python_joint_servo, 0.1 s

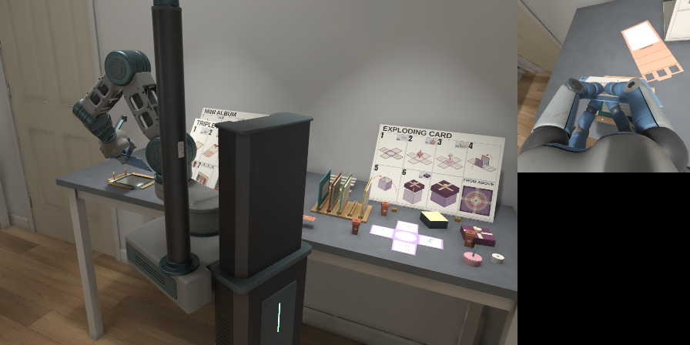R joints 3 -28 21 121 47 11 -156, 676 -73 121, 53 -55 -65, -71 13 -69, 11, tips 0 -15 158, 16 0 157, 0 15 158, -16 0 158. Torso joints 584. Base. Camera -678 553 557, 66 -68 -33, -71 -70 3
arm.servo_j([0.061, -0.482, 0.372, 2.113, 0.817, 0.193, -2.717])
arm.gripper.move(0.011)
arm.move_thumb(0.000, -0.015, 0.158)
arm.move_index(0.016, 0.000, 0.157)
arm.move_middle(0.000, 0.015, 0.158)
arm.move_ring(-0.016, 0.000, 0.158)
torso.move(0.584)
base.move(0.000, 0.000, 0.000)

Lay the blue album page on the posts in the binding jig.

arm.servo_j([0.062, -0.482, 0.382, 2.114, 0.814, 0.184, -2.709])
arm.gripper.move(0.000)
arm.move_thumb(0.000, -0.013, 0.157)
arm.move_index(0.012, 0.000, 0.156)
arm.move_middle(0.000, 0.011, 0.156)
arm.move_ring(-0.011, 0.000, 0.156)
